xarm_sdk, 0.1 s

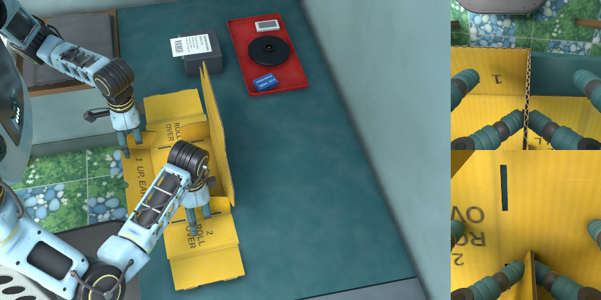R 401 -103 15, 1 0 -100, 0 100 0, 100, tips 19 -58 131, 19 58 131, -19 7 125, -19 -7 125. L 283 108 72, -1 0 -100, 1 100 0, 76, tips 19 46 131, 19 -46 132, -19 -7 125, -19 7 125. Base. Camera 346 -615 1022, 14 54 -83, 97 -26 -1
right.set_servo_cartesian([401.4, -102.6, 15.3, -180.0, 0.8, 179.9])
right.set_gripper_position(760)
right.move_thumb(18.9, -57.6, 130.5)
right.move_index(18.6, 58.4, 130.7)
right.move_middle(-18.6, 6.8, 124.7)
right.move_ring(-18.6, -7.5, 124.7)
left.set_servo_cartesian([282.8, 108.2, 72.4, 179.9, -0.4, 179.5])
left.set_gripper_position(580)
left.move_thumb(18.6, 46.2, 131.3)
left.move_index(18.6, -46.2, 131.6)
left.move_middle(-18.6, -7.1, 125.3)
left.move_ring(-18.6, 7.2, 124.8)
base.move(0.0, 0.0, 0.0)

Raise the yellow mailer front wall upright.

right.set_servo_cartesian([399.5, -103.0, 4.6, -179.8, 0.1, 180.6])
right.set_gripper_position(750)
right.move_thumb(18.5, -57.9, 131.2)
right.move_index(18.6, 57.1, 130.9)
right.move_middle(-18.6, -1.7, 120.7)
right.move_ring(-18.6, 4.3, 119.4)
left.set_servo_cartesian([317.3, 104.9, 69.8, 179.9, -0.1, 179.6])
left.set_gripper_position(582)
left.move_thumb(18.6, 46.5, 131.3)
left.move_index(18.6, -46.6, 131.5)
left.move_middle(-18.6, 2.9, 119.8)
left.move_ring(-18.6, -2.2, 119.8)
base.move(0.1, -0.1, 0.0)
